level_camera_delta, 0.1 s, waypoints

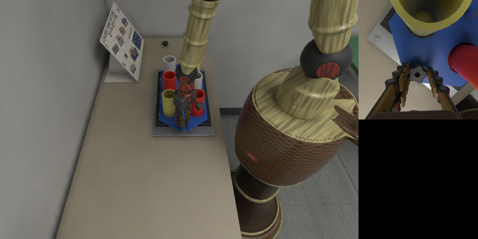R 27 817 668, -1 100 1, 71 0 71, 36. Base. Camera 895, 1 77 64, 100 -1 0

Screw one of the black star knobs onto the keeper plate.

R500501498499602501490 B500500500
